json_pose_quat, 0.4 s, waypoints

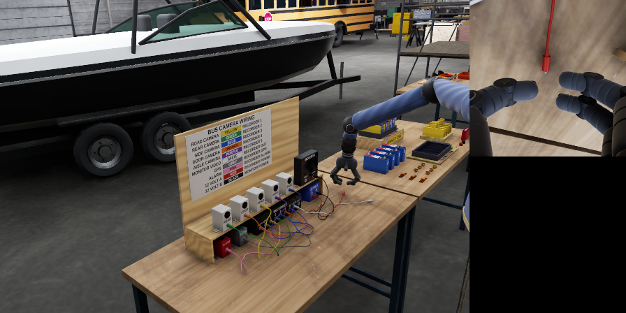R 530 -971 64, 5 -15 -99, 99 -10 7, 22, tips 0 -23 158, 15 22 160, -15 21 160. Base. Camera 553 1134 1012, 26 -90 -35, -97 -26 -5
{"arm": {"position": [0.530, -0.971, 0.064], "rotation": [0.073, 0.741, 0.667, -0.030], "gripper": 0.022, "thumb": [0.000, -0.023, 0.158], "index": [0.015, 0.022, 0.160], "middle": [-0.015, 0.021, 0.160]}, "base": [0.000, 0.000, 0.000]}

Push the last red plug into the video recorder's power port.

{"arm": {"position": [0.532, -0.964, 0.054], "rotation": [0.074, 0.741, 0.667, -0.030], "index": [0.015, 0.023, 0.160], "middle": [-0.015, 0.022, 0.160]}}
